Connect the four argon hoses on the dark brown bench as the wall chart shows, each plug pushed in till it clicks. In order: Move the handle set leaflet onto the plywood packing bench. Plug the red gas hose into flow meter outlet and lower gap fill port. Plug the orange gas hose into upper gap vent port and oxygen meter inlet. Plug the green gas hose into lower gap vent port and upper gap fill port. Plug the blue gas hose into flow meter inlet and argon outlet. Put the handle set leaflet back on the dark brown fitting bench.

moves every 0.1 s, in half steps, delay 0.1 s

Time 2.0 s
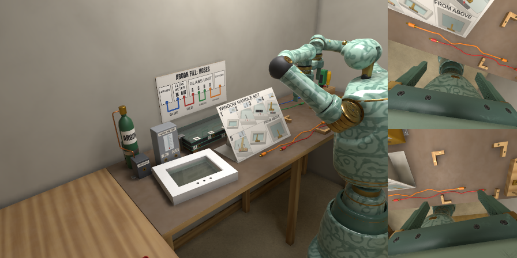C525 R666618638500600500574500568110e734584652 L628620576501600499574500568110e582564520

hold
R502494498 L502494498
R502482498e505480493 L502482498e511476492
R502466498e506460489 L504468497e516456487
R504452497502500502500e507446484 L504454497e520444484
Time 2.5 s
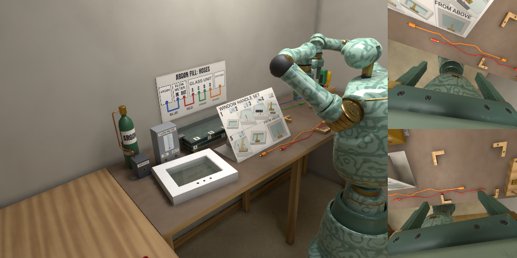C525 R666616638500600500574500568110e734582652 L628617576501600499574500568110e583562519

R503444495e505444485 L504444497e520444484
R502446498e505444485 L500446498500500502500e518446487
R500454500e504448487 L500454500e514452489
R500460500e502454489 L500460500e511456492
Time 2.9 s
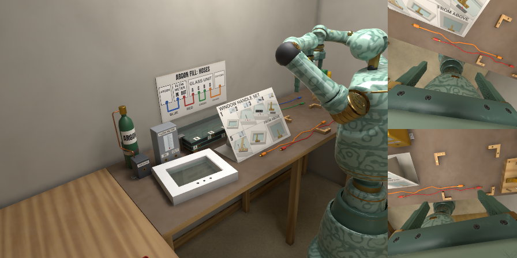C525 R667605637499600501574500568110e736571648 L628606576500600500574500567110e587550516

R500460500e502454489 L500458500e509456492
R500456500e502452489 L500456500e509454492
R500456500e502450489 L500456500e509454492
R500456500e502452489 L500456500e509454492
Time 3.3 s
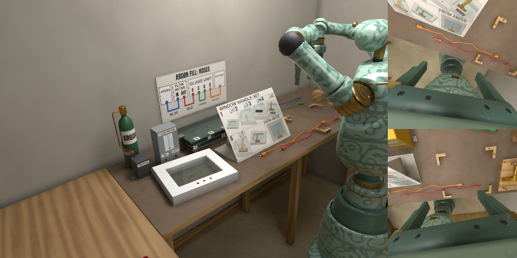C525 R666596637499600501574500568110e736561646 L628597576500600500574500568110e590541515

R500460500e501454492 L500460500e507456495
R500464500e501454492 L500462500e505458495
R500472500e501460494 L498472500500500498500e504462497
R498486500498500500500e501474496 L498486500
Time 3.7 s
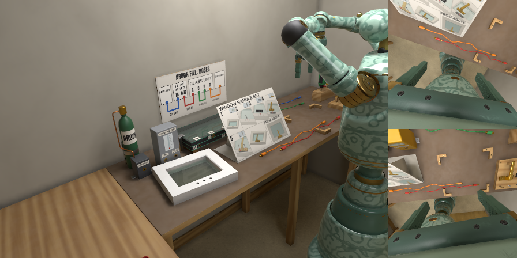C525 R666588638499600501574500568110e737551644 L628589576500600500574500567110e591532514

Re498492498
hold
hold
R502496500
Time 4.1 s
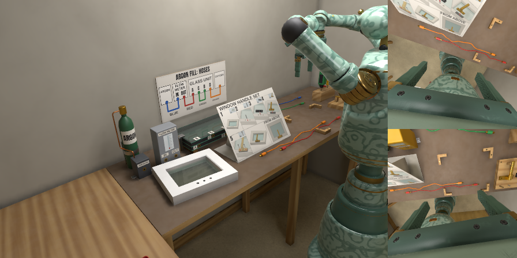C525 R666587638499600500574500568110e737548644 L627589576501600499574500568110e591529513

hold
hold
L499500504502500502500
L496502511505500503500
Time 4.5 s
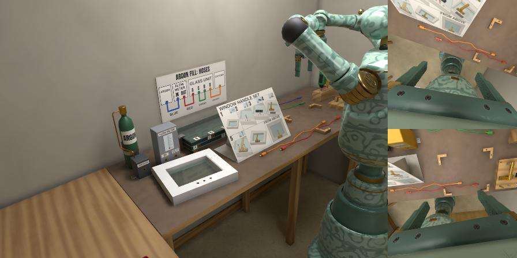C525 R666587638499600500574501568110e737548644 L628588576501600500574500568110e592529513

L491506518507500503500e501498504
L488508524511500504500e500498502
L483512529513500506500e500500502
L478514536516502507500e501502504
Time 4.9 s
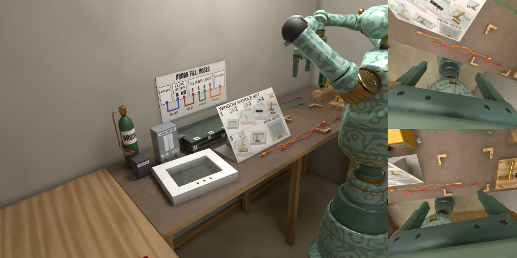C525 R666587638499600500574501568110e737547644 L625590580498600506574498567110e592529514

L476512545520504511500e501502506
L473512552523506512500e501502506
L469512556525508514500e501502506
L467510563527510515500e499504506
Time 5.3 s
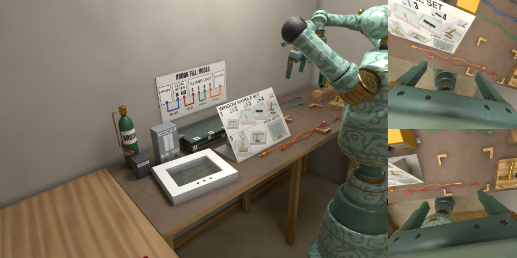C525 R666587638499600500574501568110e737548644 L620593590491598519576494564110e592529516

L465508567531514517500e499504508
L464506570532518519500e499504508
L466502571533524523500e501502508
L471500574535528524500e502504510
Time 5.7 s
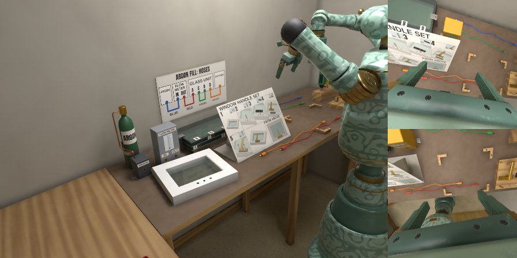C525 R666587638499600500574501568110e737548644 L612595604483590541584491554110e592530518

L477496573535534526500e502504510
L482494570534540528500e500504510
L494494566530546531500e500506512
L505496560528552532500e502506512
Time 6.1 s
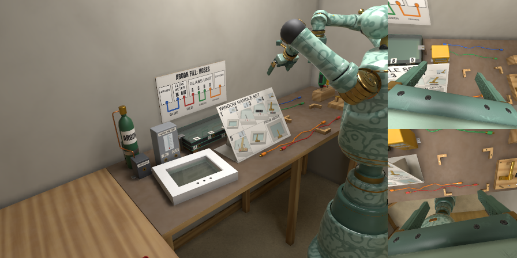C525 R666587638499600500574501568110e737548644 L608595620481574565596499529110e592531520

L517502550524558534500e502506512
L527508540521564535500e500506512
L539516527517568538500e500506512
L549522513515576540500e500508512
